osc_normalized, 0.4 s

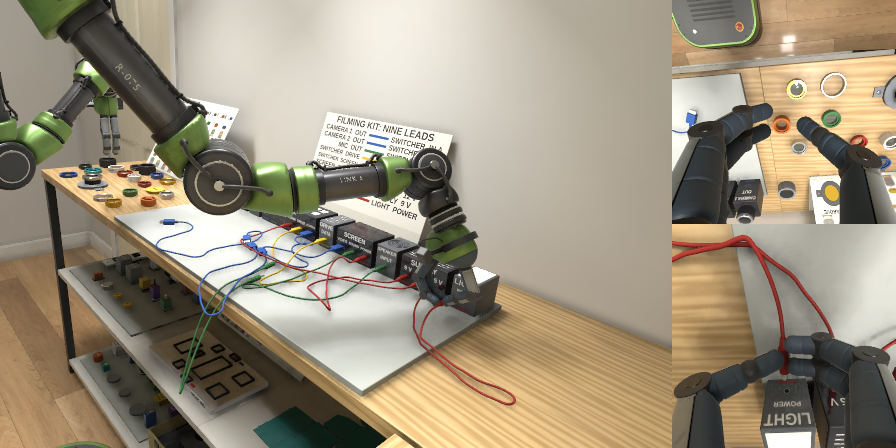R 582 -581 48, 2 0 -100, -2 100 0, 1, tips 0 -9 126, 12 9 130, -12 9 130. L 371 369 176, 0 0 -100, 18 98 1, 24, tips 0 21 146, 12 -19 147, -12 -20 147. Base. Camera -102 -966 447, 68 66 -33, 71 -70 7

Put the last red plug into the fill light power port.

[0.082, -0.007, -0.089, -0.003, -0.005, 0.000, 1.00, 0.000, 0.000, 0.000, 0.000, 0.000, 0.000, 0.000, 0.000, 0.000, 0.003, 0.000, -0.001, 0.000, 0.000, 0.000, 0.61, 0.000, 0.000, 0.000, 0.000, 0.000, 0.000, 0.000, 0.000, 0.000, 0.000, 0.000, 0.000]
